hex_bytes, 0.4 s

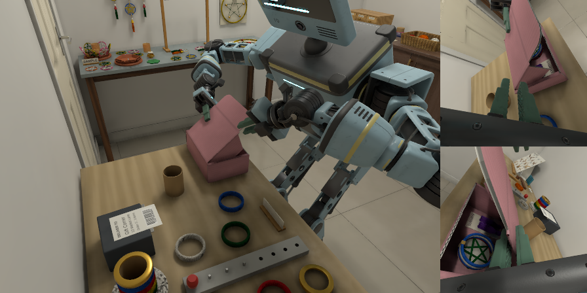R -40 498 907, 11 24 -97, -56 -79 -26, 9. L 69 415 709, -57 59 57, 68 73 -7, 15. Base. Camera 626, 0 56 83, 100 0 0

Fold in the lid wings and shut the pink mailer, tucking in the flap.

800800800800800800FEEA42691937580620936FF2800800800
